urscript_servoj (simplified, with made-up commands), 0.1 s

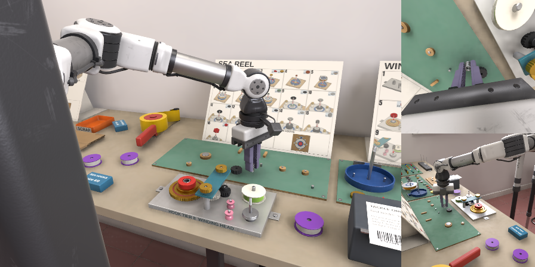R joints -20 96 109 92 85 71 56, 739 -220 28, 0 0 -100, -80 59 0, 14. Torso joints 647. Base. Camera 44 -266 411, 89 24 -38, 24 -97 -5
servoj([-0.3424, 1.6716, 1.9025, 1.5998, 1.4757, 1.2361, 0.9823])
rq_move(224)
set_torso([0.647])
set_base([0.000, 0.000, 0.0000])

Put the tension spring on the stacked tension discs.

servoj([-0.3726, 1.7161, 1.8780, 1.7071, 1.4637, 1.2479, 0.9122])
rq_move(255)
